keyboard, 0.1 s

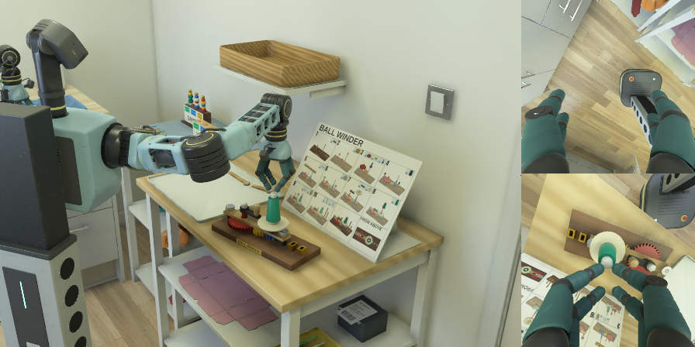R 42 630 1383, 1 100 0, -92 1 39, 9, tips 18 -13 131, 19 13 131, -19 13 131, -19 -12 131. L -798 574 1744, 0 100 0, 94 0 -34, 112, tips 19 66 131, 19 -66 131, -19 -66 131, -19 66 131. Base. Camera 1620, 0 40 92, 100 0 0

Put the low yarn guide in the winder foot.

R> a1 w9
